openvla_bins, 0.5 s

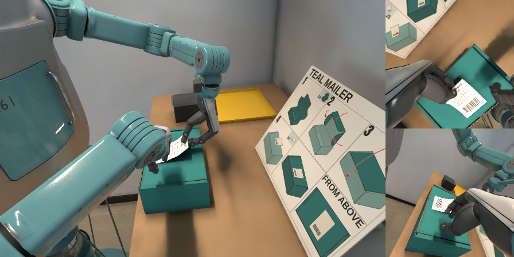R -82 79 607, -3 70 71, 22 -69 69, 23, tips 15 28 125, 21 66 125, 5 66 125. L -15 33 697, -70 64 32, -72 -61 -33, 0, tips 15 -40 123, 20 -51 124, 4 -50 125. Base. Camera 512, -9 -85 -52

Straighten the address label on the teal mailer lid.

128 128 128 128 128 128 60 128 128 128 128 128 128 128 128 128 131 136 133 128 128 128 0 128 128 128 128 128 128 128 128 128 128 128 128
